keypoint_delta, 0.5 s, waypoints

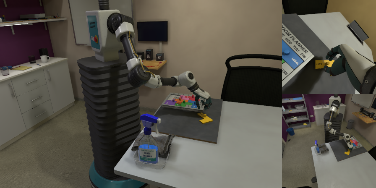R 355 587 1154, 0 100 0, 99 0 -14, 24, tips 15 27 124, 24 66 125, 6 67 125, -10 40 66, -22 39 60. Base. Camera 664, -2 38 92, 100 5 0

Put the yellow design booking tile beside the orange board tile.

R511516477496500505503500492t500500500i501500500m500501500r500500500l500500500 B500500500
